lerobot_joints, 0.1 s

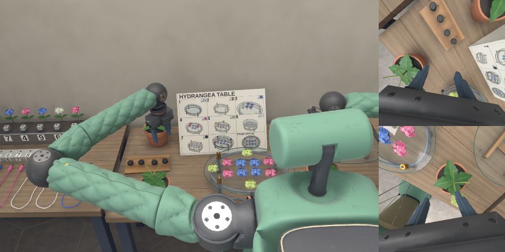R joints 100 56 -91 138 -81 91 -143, 515 -183 236, 0 0 -100, 70 -72 0, 60. L joints 114 73 -110 116 97 -90 84, 658 447 233, 0 0 -100, 68 -73 0, 60. Torso joints 586. Camera -555 257 1168, 80 5 -59, 1 -100 -7
{"right_j1.pos": 100.0, "right_j2.pos": 56.4, "right_j3.pos": -90.7, "right_j4.pos": 137.8, "right_j5.pos": -81.1, "right_j6.pos": 90.9, "right_j7.pos": -142.7, "right_grip.pos": 54, "left_j1.pos": 113.8, "left_j2.pos": 73.0, "left_j3.pos": -109.7, "left_j4.pos": 115.8, "left_j5.pos": 97.1, "left_j6.pos": -89.7, "left_j7.pos": 84.4, "left_grip.pos": 54, "t1.pos": 586.2}

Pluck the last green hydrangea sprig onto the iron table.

{"right_j1.pos": 100.1, "right_j2.pos": 61.4, "right_j3.pos": -89.7, "right_j4.pos": 137.3, "right_j5.pos": -80.4, "right_j6.pos": 92.8, "right_j7.pos": -147.9, "right_grip.pos": 54, "left_j1.pos": 113.8, "left_j2.pos": 72.9, "left_j3.pos": -109.7, "left_j4.pos": 115.7, "left_j5.pos": 97.1, "left_j6.pos": -89.7, "left_j7.pos": 84.3, "left_grip.pos": 54, "t1.pos": 586.1}
